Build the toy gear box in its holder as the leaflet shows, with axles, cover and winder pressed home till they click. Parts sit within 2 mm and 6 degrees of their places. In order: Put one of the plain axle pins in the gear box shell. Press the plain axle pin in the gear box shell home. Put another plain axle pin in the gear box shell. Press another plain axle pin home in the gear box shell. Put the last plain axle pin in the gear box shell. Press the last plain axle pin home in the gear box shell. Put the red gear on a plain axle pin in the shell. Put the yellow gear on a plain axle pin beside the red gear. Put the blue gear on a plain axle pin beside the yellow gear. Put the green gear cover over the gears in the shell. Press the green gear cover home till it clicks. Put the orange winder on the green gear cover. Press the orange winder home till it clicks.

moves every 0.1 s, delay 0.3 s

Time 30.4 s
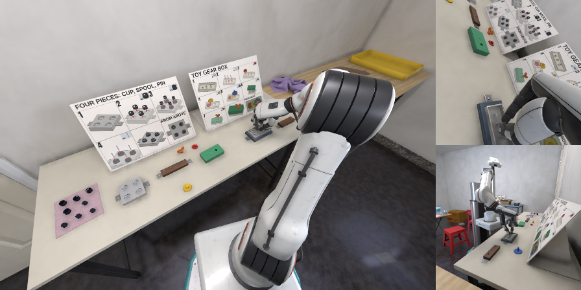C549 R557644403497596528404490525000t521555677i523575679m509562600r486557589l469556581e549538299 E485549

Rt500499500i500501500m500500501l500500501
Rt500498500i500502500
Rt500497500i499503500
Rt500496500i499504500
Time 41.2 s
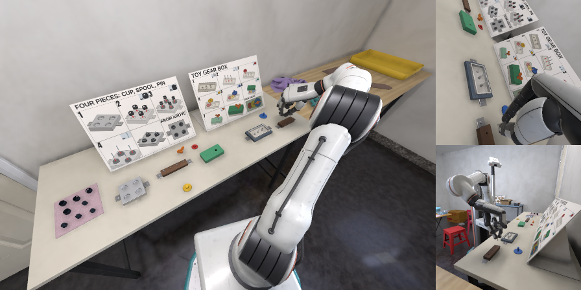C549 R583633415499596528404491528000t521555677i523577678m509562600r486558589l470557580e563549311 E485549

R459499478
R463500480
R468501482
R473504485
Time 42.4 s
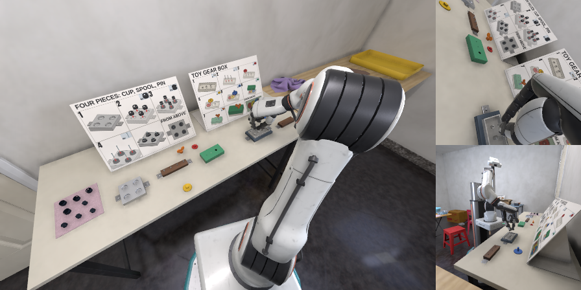C549 R552639399497596528404490525000t520556676i523577678m509562600r486558589l470557580e546536294 E485549

R500504499
R500508499
R500507499
R500504499
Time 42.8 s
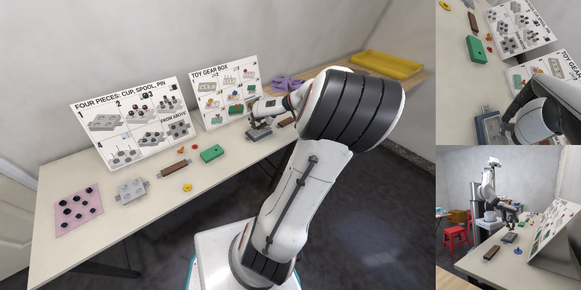C549 R552639399497596528404490525000t520556676i523577678m509562600r486558589l470557580e546536294 E485549

hold
hold
R500500500
hold
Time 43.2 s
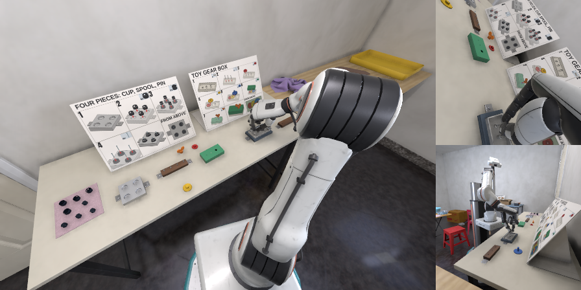C549 R552642399497596528404490525000t520556676i523577678m509562600r486558589l470557580e546536295 E485549

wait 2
R499500499
hold
R499501500
R499502501
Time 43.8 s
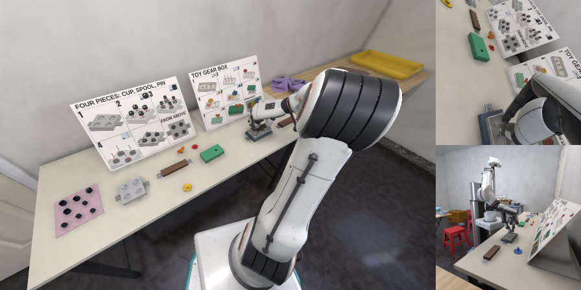C549 R552642399497596528404490525000t520556676i523577678m509562600r486558589l470557580e546536295 E485549

R499503500t501502500
R500502499
hold
R500500498
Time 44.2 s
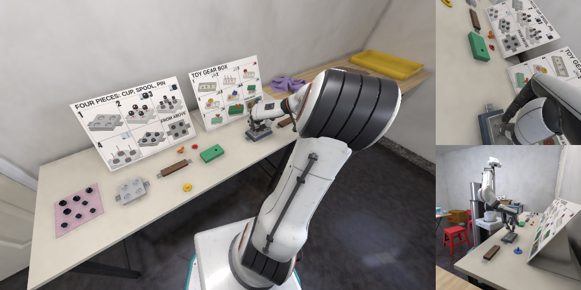C549 R552643400497596528404490525000t520556676i523577678m509562600r486558589l470557580e546536296 E485549

hold
hold
hold
hold
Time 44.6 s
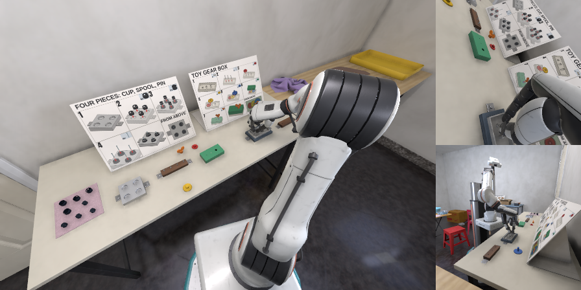C549 R552644399497596528404490525000t521555677i523577678m509562600r486558589l470557580e546536296 E485549

hold
R501499500
hold
hold
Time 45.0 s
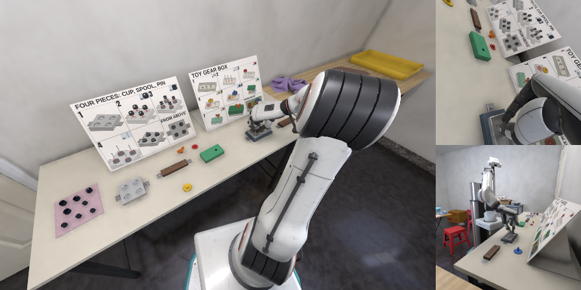C549 R552644399497596528404490525000t521555677i523577678m509562600r486558589l470557580e546536296 E485549

R500500499
hold
hold
Rt500501500i500499500
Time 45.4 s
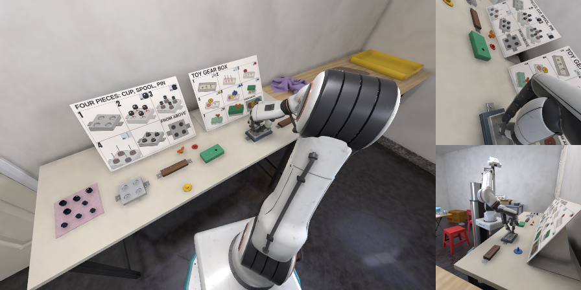C549 R552644399497596528404490525000t521555677i523577678m509562600r486558589l470557580e547537296 E485549

Rt500499500i500501500
Rt500498500i500501500
Rt500498500i500502500
Rt500497500i499503500
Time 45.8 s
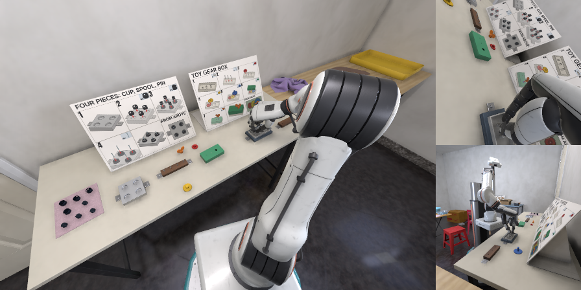C549 R552644399497596528404490525000t521555677i523577679m509562600r486558589l470557580e547537296 E485549

Ri499504500m500500502r500500501l500500501
Rt501498500m500500503r500500503l500500502
Ri500502500m500500503
Rm500500503r500500503l500500502
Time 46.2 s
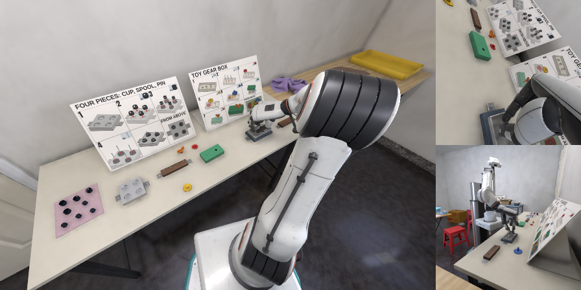C549 R552644399497596528404490525000t520553677i523579678m509562600r486558589l470557580e547537296 E485549

R500498499m500500503r500499502l500499502
R500493499499500500500r500499502
R501488500498499502500l501499501
R504488501494499505500l501500501
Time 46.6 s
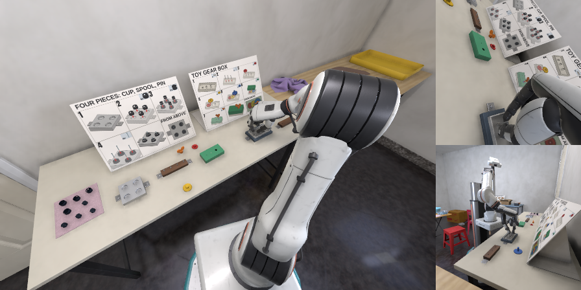C549 R552644399497596528404490525000t521551677i523582678m509562604r486558592l469556583e547536296 E485549

R508491501490499508500
R510495500489499510500
R510499500490500509500
R507501500494500505500
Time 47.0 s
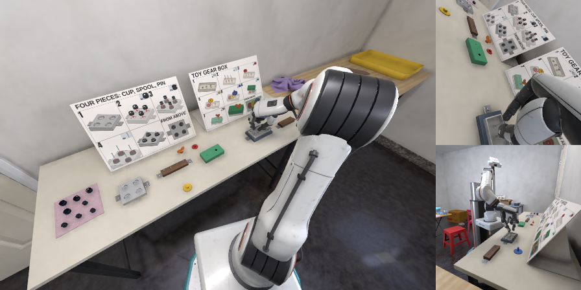C549 R554639399490598520404485525000t521551677i523582678m509562605r486557594l470556584e549539300 E485549

hold
R500500499
hold
hold
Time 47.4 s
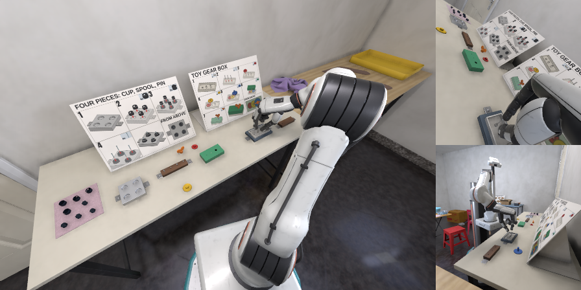C549 R556639399481598511406479526000t521551677i523582678m509562605r486557594l470556585e554543305 E485549

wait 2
R500501498
R500503498
R500505499
R500507500
R500509499
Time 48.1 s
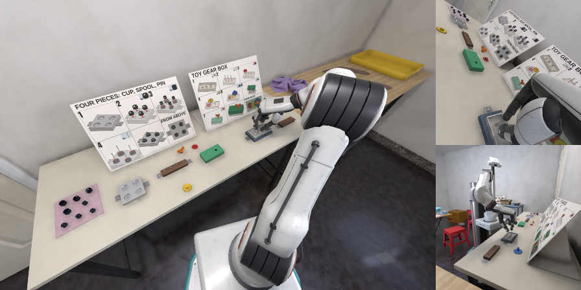C549 R556640398482598511406479526000t521551677i523582678m509562605r486557594l470556585e554543305 E485549

R499509499
R500505500
Ri499500500
hold
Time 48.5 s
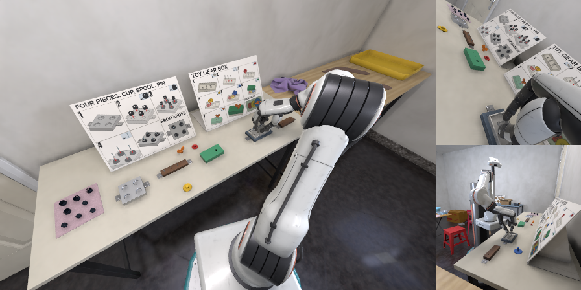C549 R556643398481598510406479526000t521551677i523582678m509562605r486557594l470556585e555543307 E485549

R500501501
hold
hold
R500497501
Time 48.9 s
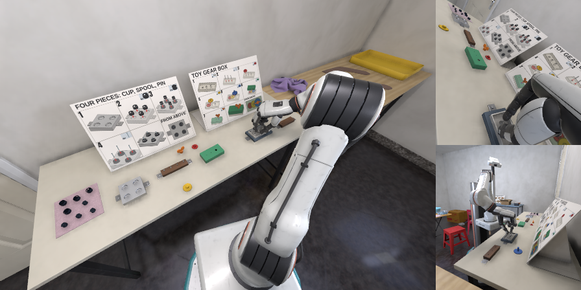C549 R556643398481598510406479526000t521551677i523582678m509562605r486557594l470556585e555543307 E485549

R500493501
R500491501i499500499
R500492501
R500494500
R500495499
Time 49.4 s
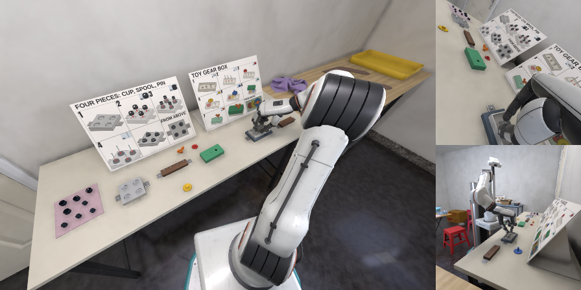C549 R556641398482598510406479526000t521551677i522582678m509562605r486557594l470556585e554543306 E485549

R500496499
hold
Ri499500501
hold
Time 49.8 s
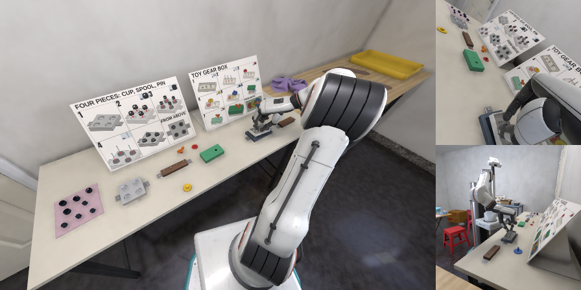C549 R556639398482598511406479526000t521551677i523581678m509562606r486557594l470556585e554542305 E485549

hold
hold
hold
Ri500500499
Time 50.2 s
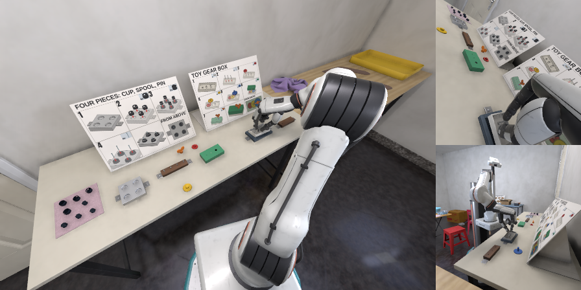C549 R556639398482598511406479526000t521551677i522582679m509562605r486557594l470556585e554542305 E485549

hold
hold
hold
hold
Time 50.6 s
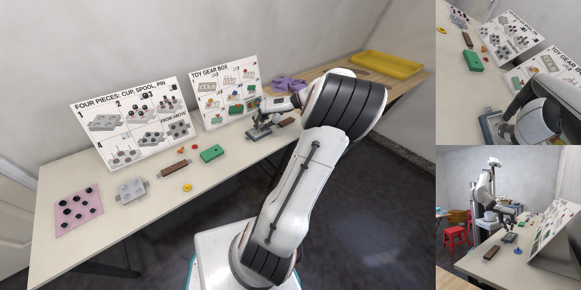C549 R556639398482598511406479526000t521551677i523581678m509562605r486557594l470556585e554542305 E485549

R500500500
R500501500
R500503499
R500505499
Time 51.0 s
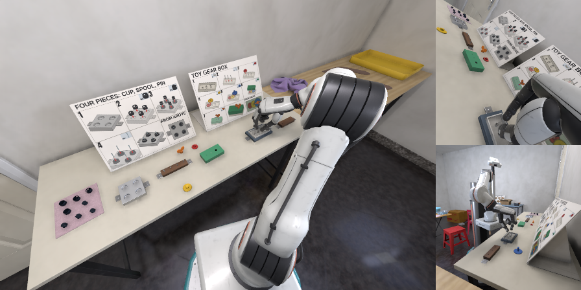C549 R556639398482598511406479526000t521551677i523581678m509562606r486557594l470556585e554542305 E485549

R500507499
R500509499i500501501
R500510499
R500510499
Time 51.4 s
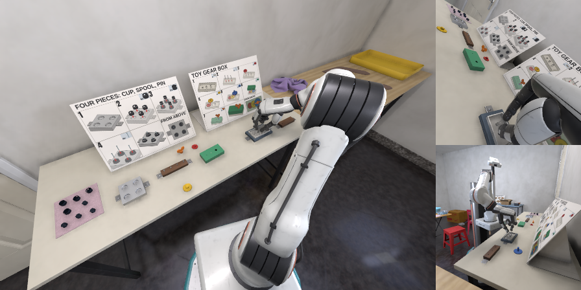C549 R556640399481598511406479526000t521551677i523580677m509562606r486557594l470556585e554543306 E485549

Ri499503502
hold
Ri499504502
hold
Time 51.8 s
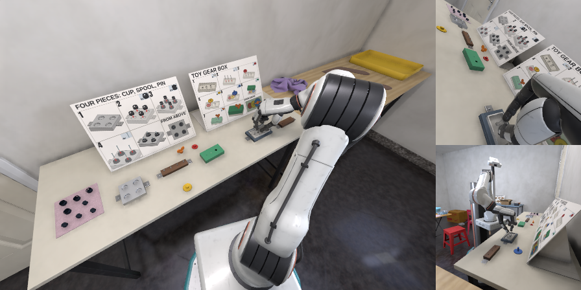C549 R556641399480597511406478526000t521551677i523580678m509562605r486557594l470556585e555543306 E485549

hold
R500511498i500499499
R500510498i500498499
R500506499
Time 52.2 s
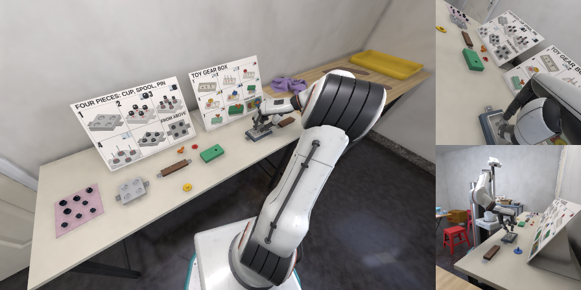C549 R556641399480597512406478526001t521551677i522584680m509562605r486557594l470556585e555543307 E485549

R500500499i501497499
R499494499
R499488499i500499499
R499481500
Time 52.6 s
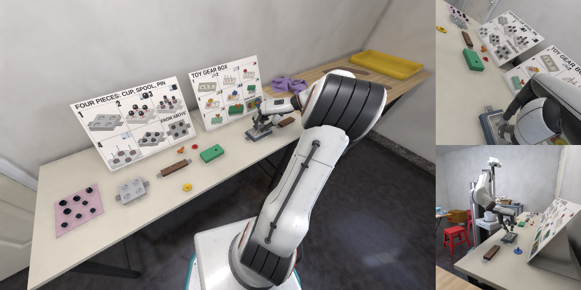C549 R556640399481597511406478526000t521551677i522582678m509562605r486557594l470556585e555543306 E485549

R500477499i500501500
R500476499
R500476499i500501501
R500485499
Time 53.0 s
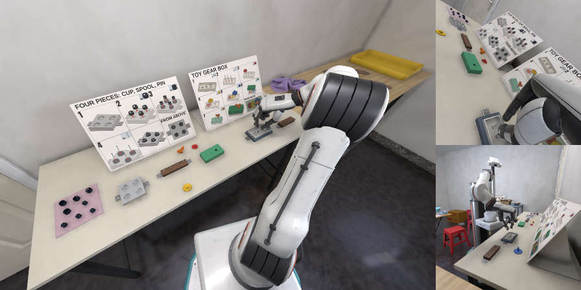C549 R556633398482598511406479526000t521551677i523581678m509562605r486557594l470556585e553541304 E485549

hold
R499500500
hold
hold
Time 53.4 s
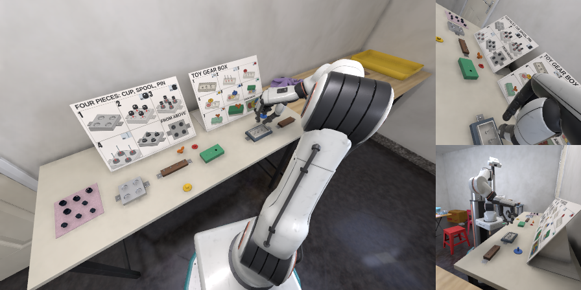C549 R556627398482598511406480526000t521551677i523582679m509562605r486557594l470556585e552540302 E485549

hold
Rt500498500i499503500
Rt499484503i498520503
Rt499461504i497543503
Rt501449500i498553499
Rt501450495i500546494
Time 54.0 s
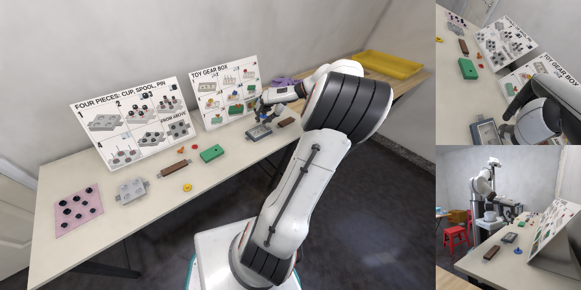C549 R556627398482598511406479526001t521550677i522583679m509562605r486557594l470556585e552540302 E485549

Ri502526494
hold
hold
hold
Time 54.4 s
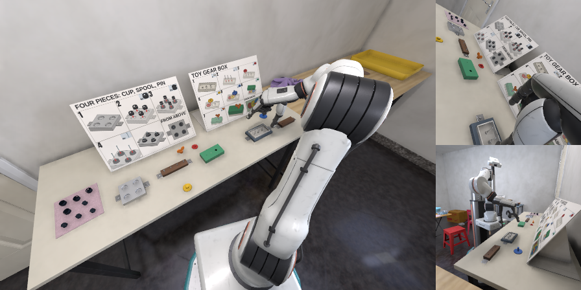C549 R556627398482598511406479526088t521493677i520643678m509562605r486557594l470556585e552540302 E485549

Rt500499500
hold
hold
hold
hold
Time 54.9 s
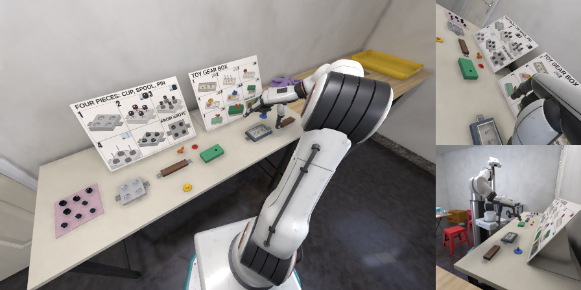C549 R556627398482598511406479526100t521484675i522648676m509562606r486557594l470556585e552540302 E485549

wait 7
R488498499498507497500t500505501i499489502
R476497498495513494500t500511501i499483502
R471497496494515493500t500515502i500482502
R471497496495516493500t500512501i500486501
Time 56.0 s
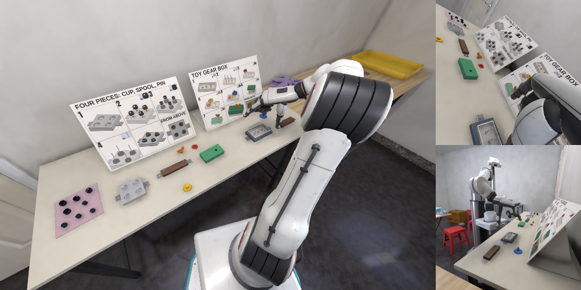C549 R554627399483598510407481531098t521485675i522646676m509562605r486557594l470556585e550539300 E485549

R471497496495516493500i500487500
R470497496496516493500i500489500
R471499496497516494500t500501498i500490500
R470499495497517494500t500508499i500488491
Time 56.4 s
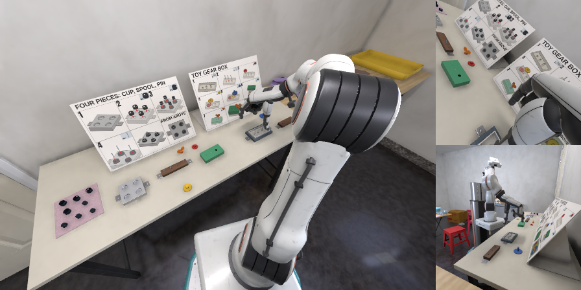C549 R542626397496600502415495553070t521501679i521624678m509562605r486557594l470556585e541534290 E485549

R471500495497517494500t500511500i500488487
R471500495497517494500t500511500i502489480
R470501494498517494500t500512500i502490486
R470501493499517494500t500511497i502490492
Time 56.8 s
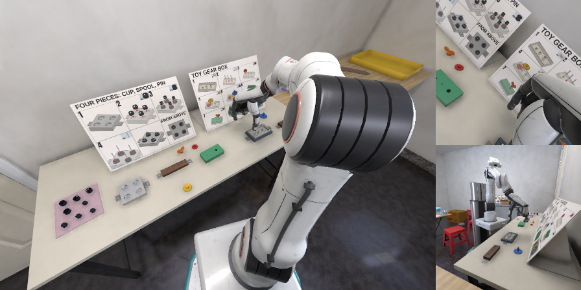C549 R530627396505600495432507573056t521508677i521607670m509562605r486557594l470556585e535531281 E485549

R470502492499517495500t500510493i501497499
R471504493500517496500t500510486i500497500
R471505493500517496500t501511481
R470506491500517496500t502510485
